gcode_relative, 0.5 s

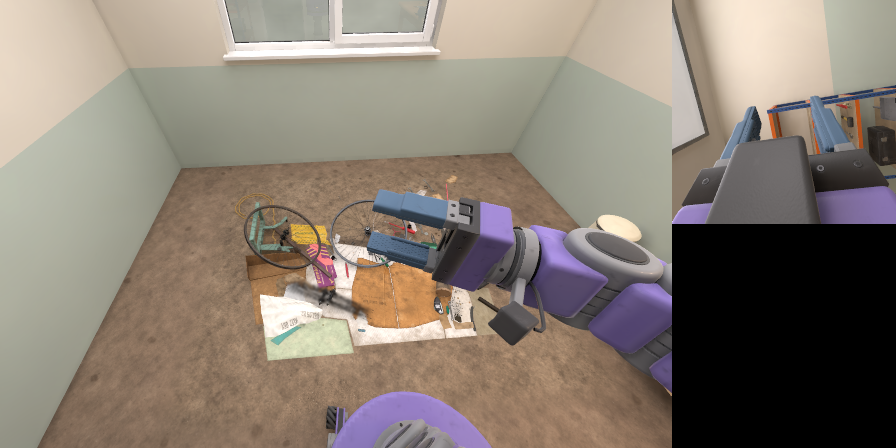R 264 110 643, 26 97 0, 0 0 -100, 63. Base. Head 5 48. Camera 49 146 878, 67 6 -74, 9 -100 0

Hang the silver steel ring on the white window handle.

G91 G1 X-0.2 Y-1.9 Z0.2
M100 (base) -69.9 -131.7 -8.8
